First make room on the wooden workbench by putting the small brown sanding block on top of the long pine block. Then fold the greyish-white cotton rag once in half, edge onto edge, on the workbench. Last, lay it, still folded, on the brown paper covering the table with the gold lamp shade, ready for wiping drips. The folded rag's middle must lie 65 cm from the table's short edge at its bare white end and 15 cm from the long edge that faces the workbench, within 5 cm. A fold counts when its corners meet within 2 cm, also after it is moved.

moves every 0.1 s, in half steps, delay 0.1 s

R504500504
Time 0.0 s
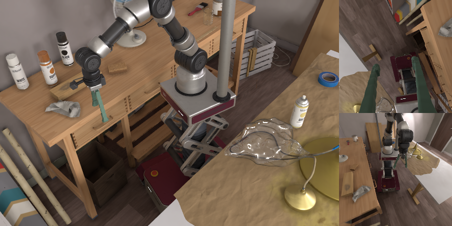C544 R422752508500600500449500586096e488653563

R503500508
R502502516
R500506534500502500500
R500512554
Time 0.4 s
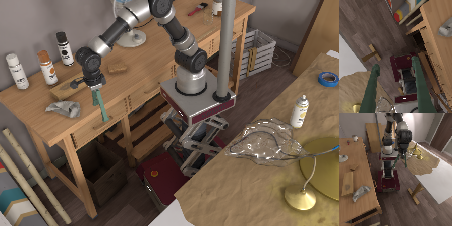C544 R422753512501600501449500586096e488652565

R498518573500504500500
R496522589500506500500
R495526599500506500500
R496526603500504502500
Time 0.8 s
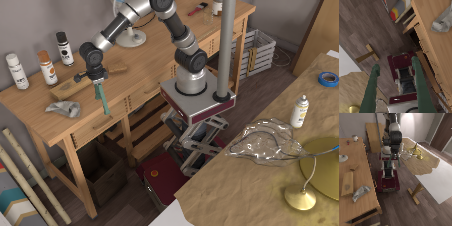C544 R421758530501600500452500588096e490649572

R496526603500504502500
R495526601500506500497
R495526601502506500500
R496526603502504500500
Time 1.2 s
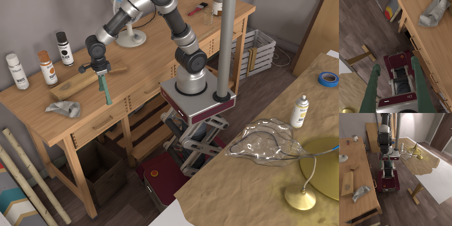C544 R420765554500600500456500590093e491647580

R495526601500504500500
R496526603500506500500
R496526603502506500500
R495526601502504500497
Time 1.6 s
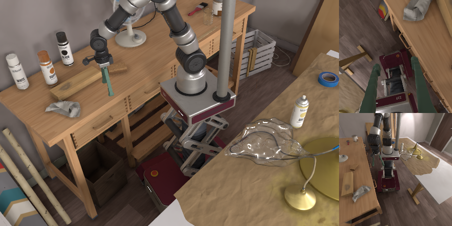C544 R419770574501600500459501591093e489647586

R496526603502504502500
R496528603500506502500
R495526601500506500500
R495526601502506500500
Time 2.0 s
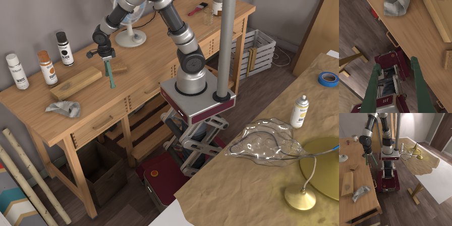C544 R418776596500600499462501593090e484649592

R495526601
R495526601500504502500
R496528603500506502500
R496528605502506500497
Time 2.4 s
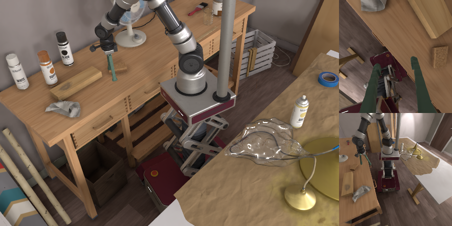C544 R416783617500600499466500594090e477652601

R496526603502504500500
R495526601500504502500
R496528603500506502500
R496528603502506500500
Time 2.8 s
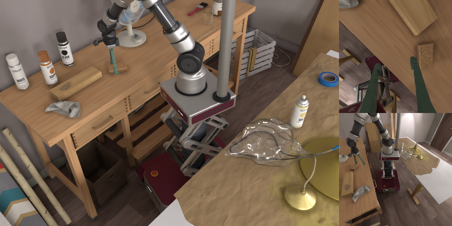C544 R415790642500600499470501595087e469657612

R495526599502504500500
R495526599502504502500
R498524593500504502500
R499520579500504500500
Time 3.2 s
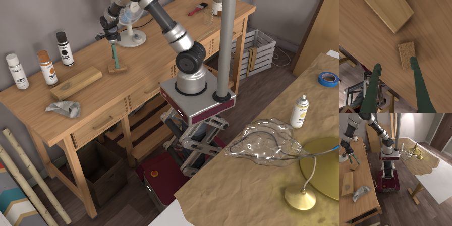C544 R414795660500600500472501596087e464665625

R498514557
R500510536502502502500
R502504520
hold
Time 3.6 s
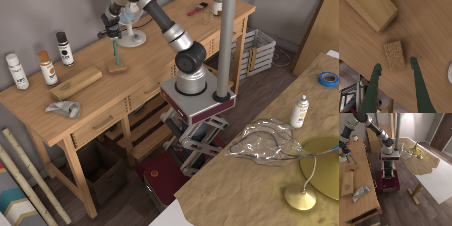C544 R413797669500600500474500597087e462668630

hold
hold
hold
hold
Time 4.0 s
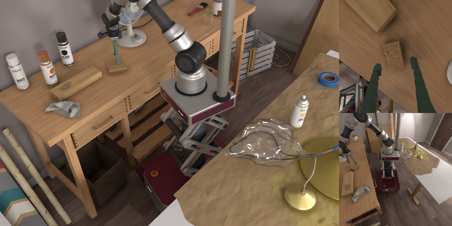C544 R413797669500600500474500597087e462668630

R504498504
hold
hold
hold
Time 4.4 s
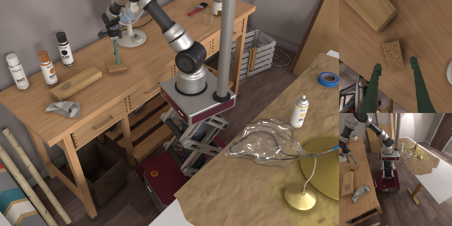C544 R414797670500600500474500597087e462668630

R500508500500500500497
R500520498500498500496
R498536496498496500500
R498548496498496500500
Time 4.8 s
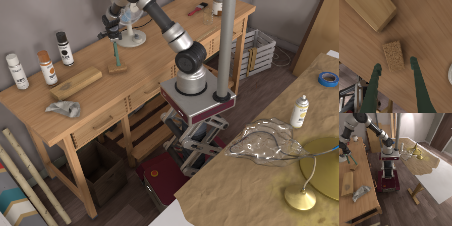C544 R413801669500600500472500596087e460671631

R498550498
R500548498
R502538500
R504524502
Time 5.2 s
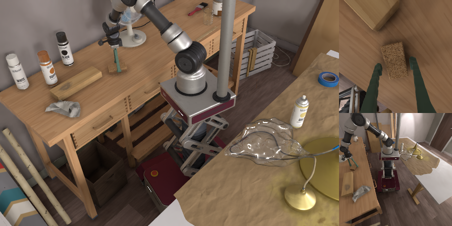C544 R413812668500600500472500596083e456676635

R502512502
hold
hold
R504498502500498500460
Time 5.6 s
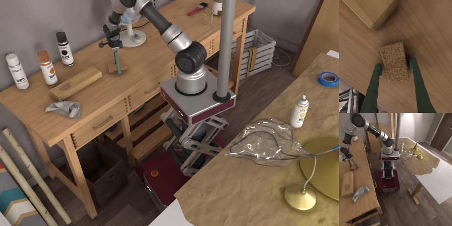C544 R413813668500600500471500596083e455677635

R504498502500498500460
R502500502500500500461
hold
hold
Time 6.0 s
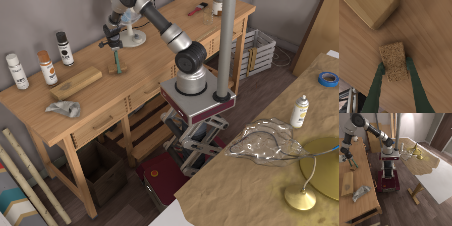C544 R413813668500600500471500596062e455677635

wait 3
R502490502
R502476502
R502452502
R500436498
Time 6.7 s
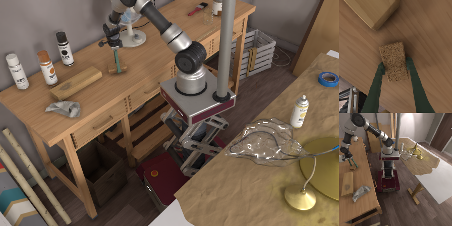C544 R413810668500600500471500596062e458674633

R478438486500492500500
R453452473500482500500
R431476461500474498500
R414492451500468500500
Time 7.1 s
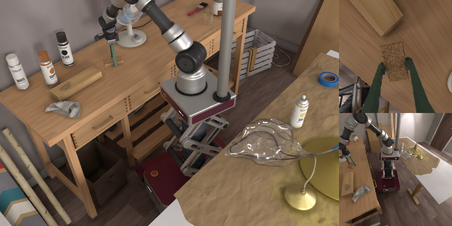C544 R405798664500600500463500593062e457671628

R410498448500466500500
R408498448498466502500
R410500450498466502500e438558467
R414500449500468502500
